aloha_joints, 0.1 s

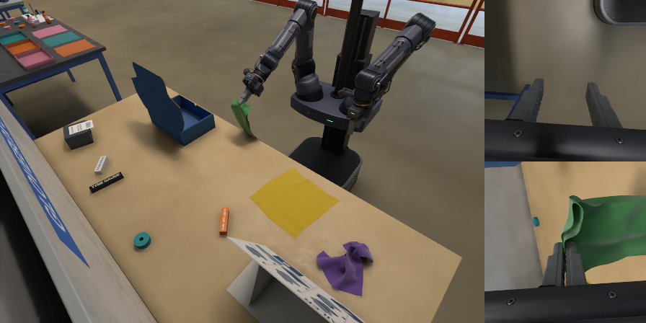R joints -55 31 -58 99 -26 7 125, 629 -190 1003, 84 -9 -53, -53 5 -85, 2. L joints 1 11 4 101 -22 70 -85, 416 261 923, 0 0 -100, -99 10 0, 50. Torso joints 390. Base. Camera 1416 524 1675, -52 -49 -70, -64 77 -6
[0.011, 0.195, 0.063, 1.765, -0.390, 1.224, -1.481, 0.45, -0.967, 0.547, -1.009, 1.731, -0.451, 0.121, 2.178, 0.02, 0.390, 0.000, 0.000, 0.000]

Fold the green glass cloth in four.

[0.011, 0.195, 0.063, 1.764, -0.389, 1.224, -1.481, 0.45, -0.897, 0.577, -0.956, 1.697, -0.437, 0.105, 2.167, 0.00, 0.390, 0.000, 0.000, 0.000]
